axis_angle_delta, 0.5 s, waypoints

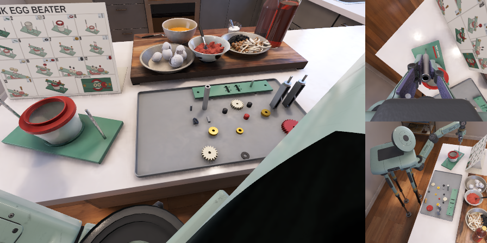R 798 129 218, 0 0 -100, 33 -94 0, 15. Base. Head -40 50. Camera 215 -49 421, 49 -41 -77, -64 -76 0

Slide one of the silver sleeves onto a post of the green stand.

position: -1.1 -0.4 -1.7; rotation: 0.99 0.11 -0.08 0.6; gripper: 0.0
base: 0.0 0.0 0.0
